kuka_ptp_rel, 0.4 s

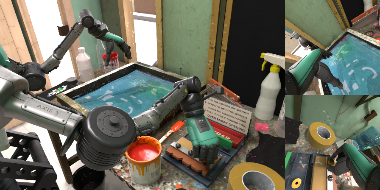R joints 56 41 -56 69 32 -107 125, 529 -402 77, -1 2 -100, -29 -96 -2, 10, tips 15 29 124, 15 64 125, 7 43 74, -10 40 66, -21 39 59. L joints 38 7 -18 107 5 -99 20, 556 125 234, 0 0 -100, -100 0 0, 96, tips 15 12 123, 21 -106 124, 4 -106 125, -13 -107 122, -28 -104 102. Torso joints 259. Base. Camera 118 -705 597, 48 72 -51, 81 -58 -7

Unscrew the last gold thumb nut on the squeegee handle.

R: PTP_REL {A1 -1.64, A2 4.05, A3 -1.42, A4 6.62, A5 -0.88, A6 4.38, A7 -6.58}
R: GRIP(0.0)
R: SET_thumb({thumb_x 2.0, thumb_y 15.0, thumb_z -5.0})
R: SET_index({index_x 3.1, index_y -15.5, index_z -5.9})
R: SET_middle({middle_x 0.1, middle_y 0.0, middle_z -4.4})
R: SET_ring({ring_x 0.0, ring_y 0.0, ring_z -4.6})
R: SET_little({little_x 1.1, little_y -0.2, little_z -4.1})
L: PTP_REL {A1 -0.03, A2 -0.01, A3 -0.04, A4 0.12, A5 -0.04, A6 -0.07, A7 0.04}
